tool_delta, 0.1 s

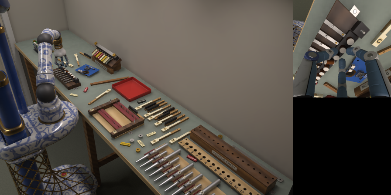R -653 1072 2002, 3 100 3, 70 -4 71, 24, tips 0 -20 146, 17 9 146, -17 10 146. Base. Camera 1153, -1 57 82, 100 2 0

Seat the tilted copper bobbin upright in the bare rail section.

R493495495487496455502t500500500i501501500m499500500 B500500500
